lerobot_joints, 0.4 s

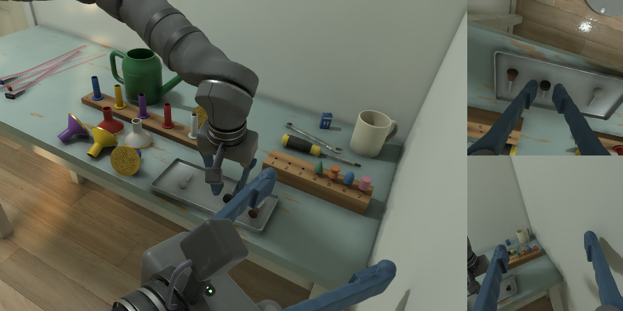R joints 15 76 -27 137 6 -38 -91, 555 -266 1096, 94 33 -11, 33 -94 -4, 124. L joints 89 10 -108 76 -123 90 -92, 596 35 850, 12 13 -98, -73 68 0, 26. Camera 380 -441 1359, 33 71 -63, 93 -37 7
{"right_j1.pos": 14.6, "right_j2.pos": 75.9, "right_j3.pos": -27.5, "right_j4.pos": 137.0, "right_j5.pos": 5.8, "right_j6.pos": -38.4, "right_j7.pos": -90.8, "right_grip.pos": 100, "left_j1.pos": 88.7, "left_j2.pos": 10.3, "left_j3.pos": -108.3, "left_j4.pos": 75.8, "left_j5.pos": -122.9, "left_j6.pos": 90.3, "left_j7.pos": -92.0, "left_grip.pos": 21}

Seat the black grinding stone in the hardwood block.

{"right_j1.pos": 14.6, "right_j2.pos": 75.9, "right_j3.pos": -27.5, "right_j4.pos": 137.0, "right_j5.pos": 5.8, "right_j6.pos": -38.4, "right_j7.pos": -90.8, "right_grip.pos": 100, "left_j1.pos": 86.4, "left_j2.pos": 9.9, "left_j3.pos": -108.9, "left_j4.pos": 74.1, "left_j5.pos": -123.6, "left_j6.pos": 88.3, "left_j7.pos": -91.6, "left_grip.pos": 21}
